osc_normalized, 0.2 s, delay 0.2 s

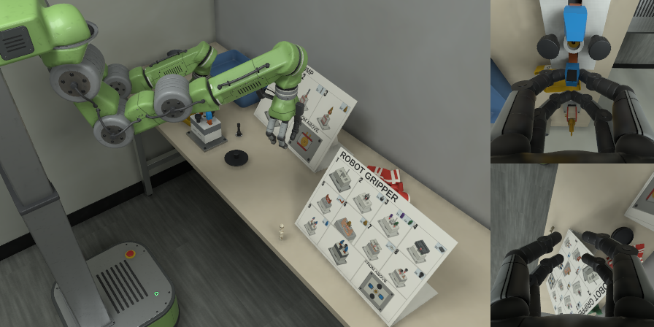R 518 -453 320, 0 0 -100, 94 34 0, 27, tips 19 -21 146, 18 21 147, -18 22 147, -18 -21 147. L 540 68 141, 1 30 -95, -100 2 -1, 11, tips 18 13 144, 18 -14 145, -18 -6 146, -18 3 146. Base. Camera -151 -1181 1124, 44 59 -68, 80 -59 -1

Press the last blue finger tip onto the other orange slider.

[0.003, -0.002, -0.002, 0.000, 0.000, 0.000, 0.57, 0.000, 0.000, 0.000, 0.000, 0.000, 0.000, 0.000, 0.000, 0.000, 0.000, 0.000, 0.000, 0.004, 0.000, 0.041, 0.000, 0.000, 0.000, 1.00, 0.000, 0.000, 0.000, 0.000, 0.000, 0.000, 0.000, 0.000, 0.000, 0.000, 0.000, 0.000, 0.000, 0.000, 0.000]
